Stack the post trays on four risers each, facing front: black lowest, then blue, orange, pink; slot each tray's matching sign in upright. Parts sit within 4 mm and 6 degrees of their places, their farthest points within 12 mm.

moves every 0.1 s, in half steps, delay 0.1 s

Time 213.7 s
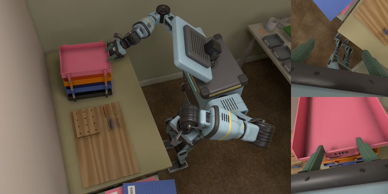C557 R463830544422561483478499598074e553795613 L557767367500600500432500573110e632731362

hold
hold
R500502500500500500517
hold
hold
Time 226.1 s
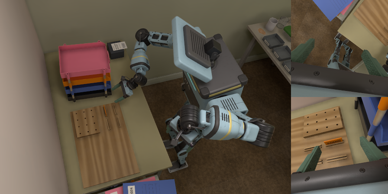C557 R476873490424560478472500596091e522819576 L557767367500600500432500573110e632731363

R455572467500496500500e495532454
R462564485e500526470
R472542492e502516480
R486522498e502510492
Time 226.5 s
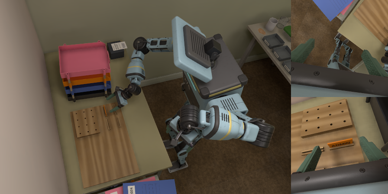C557 R468887482424561476470500595091e520826565 L557767367500600500432500573110e632731363

Re500502498
R500502502
hold
R498502500
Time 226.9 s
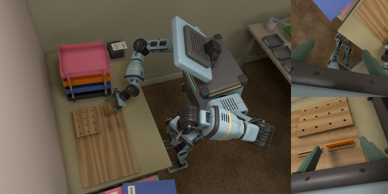C557 R466890481424561476470500595091e520827564 L557767367500600500432500573110e632731363

R494510498
R486516492500500502500
R478520490
R476520488
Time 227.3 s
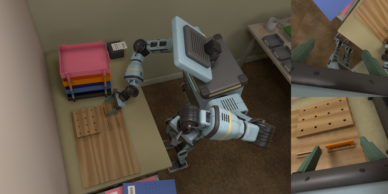C557 R465892481424560476470500595091e521829563 L557767367500600500432500573110e632731363

R476518492
R480514494
R490508498
hold
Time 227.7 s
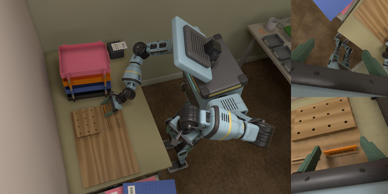C557 R460896479424560476470500595091e520830559 L557767367500600500432500573110e632731362

R500502500
R500500500500502500460
R500500500500502500460
R500500500500500500460
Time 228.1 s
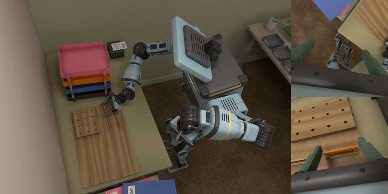C557 R459896479423560477471500596077e520831559 L557767367500600500432500573110e632731363

R500500500500500500490
R500500500500500500490
R500500500500500500490
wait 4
R504486500
R514472502e494482512
